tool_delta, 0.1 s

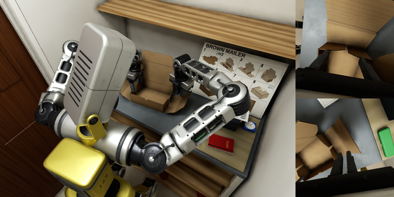R 129 684 666, 3 99 11, 69 6 -72, 12. L -106 756 816, -1 100 0, 45 1 89, 80. Base. Camera 838, -4 73 68, 100 5 0

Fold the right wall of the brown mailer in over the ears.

R535538510500497475500 L501499514502500500501
